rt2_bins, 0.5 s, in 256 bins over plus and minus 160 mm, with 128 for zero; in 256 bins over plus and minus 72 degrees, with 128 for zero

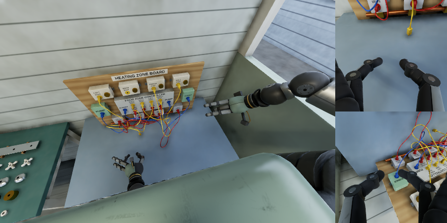R 405 -371 298, 41 36 -84, -5 93 38, 26, tips 0 -22 145, 23 102 129, 0 21 146, -23 102 129. L 358 138 72, 86 13 -49, 4 -98 -19, 32, tips 0 26 145, 23 -103 129, 0 -24 147, -23 -103 129. Base. Camera 124 -18 775, 58 -15 -80, -24 -97 0

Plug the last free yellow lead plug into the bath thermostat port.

0 128 127 128 128 128 128 203 128 128 128 128 128 128 128 128 128 128 128 128 197 82 106 123 109 146 190 128 128 128 128 128 128 128 128 128 128 128 128 128 128 128
